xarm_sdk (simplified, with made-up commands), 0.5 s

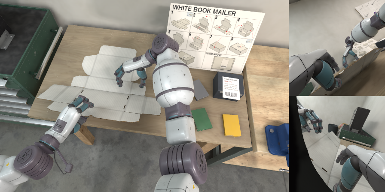R 751 -105 928, -31 8 -95, 5 100 7, 78, tips 7 8 151, 30 105 154, 6 109 155. L 567 34 996, 67 -18 -72, -69 19 -69, 27, tips 21 -34 153, 29 -81 155, 6 -82 154. Base. Camera 302 -221 1698, 46 5 -89, 15 -99 2
right.set_servo_cartesian([751.4, -105.5, 928.5, 176.0, -18.0, 178.3])
right.set_gripper_position(557)
right.move_thumb(7.3, 8.4, 151.5)
right.move_index(29.6, 105.0, 154.3)
right.move_middle(5.6, 108.5, 154.8)
left.set_servo_cartesian([566.7, 33.8, 996.4, -136.0, 0.0, -105.1])
left.set_gripper_position(191)
left.move_thumb(20.8, -34.5, 153.2)
left.move_index(29.5, -81.4, 154.9)
left.move_middle(6.0, -81.8, 154.0)
base.move(0.0, 0.0, 0.0)

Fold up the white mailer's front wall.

right.set_servo_cartesian([696.1, -10.4, 943.9, 175.4, -20.9, 178.5])
right.set_gripper_position(621)
right.move_thumb(21.0, 4.3, 153.2)
right.move_index(29.5, 111.3, 154.3)
right.move_middle(5.6, 111.9, 153.9)
left.set_servo_cartesian([541.7, 35.4, 931.9, -133.0, 0.2, -104.9])
left.move_thumb(21.0, -34.8, 153.2)
left.move_middle(6.0, -82.3, 154.1)
base.move(-0.3, 0.0, 0.0)
